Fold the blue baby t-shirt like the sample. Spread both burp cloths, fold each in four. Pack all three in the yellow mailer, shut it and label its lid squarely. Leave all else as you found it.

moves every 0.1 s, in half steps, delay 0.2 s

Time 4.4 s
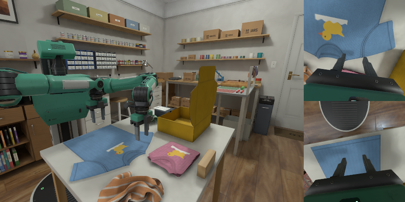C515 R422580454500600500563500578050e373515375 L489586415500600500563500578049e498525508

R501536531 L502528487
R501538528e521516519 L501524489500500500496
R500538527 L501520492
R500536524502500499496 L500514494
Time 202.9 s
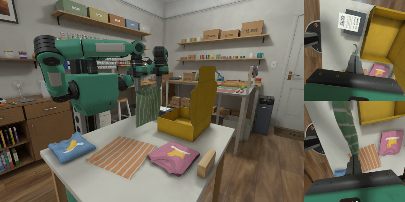C515 R481534448501600500578500437001e396484410 L513533488500600500578500438002e522497579

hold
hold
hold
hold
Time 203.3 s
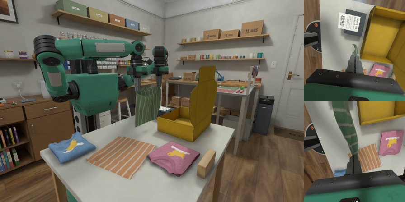C515 R481534448501600500578500437001e396484410 L513533488500600500578500438002e522497579

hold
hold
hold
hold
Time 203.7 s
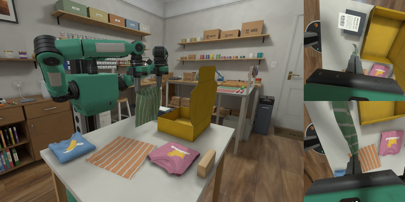C515 R481534448501600500578500437001e396484410 L513533488500600500578500438002e522497579

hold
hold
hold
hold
